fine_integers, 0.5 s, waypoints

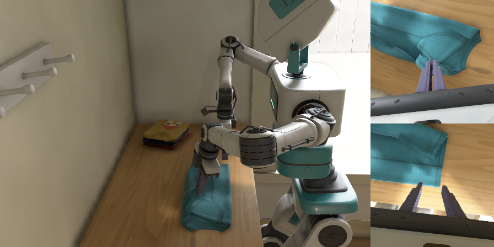R 316 -147 81, 1 0 -100, 0 -100 0, 52. L 405 155 101, 19 -23 -96, -34 90 -28, 4. Base. Camera 329 1361 887, 9 -91 -40, -100 -8 -4
31610,-14721,8105,-31387,52,-88,5160,40483,15496,10135,-5583,29212,-3959,396,0,0,0

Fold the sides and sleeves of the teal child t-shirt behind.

31622,-14728,8080,-31383,55,-83,5160,45431,15072,13123,-2645,30278,-2019,385,-17,1,-1
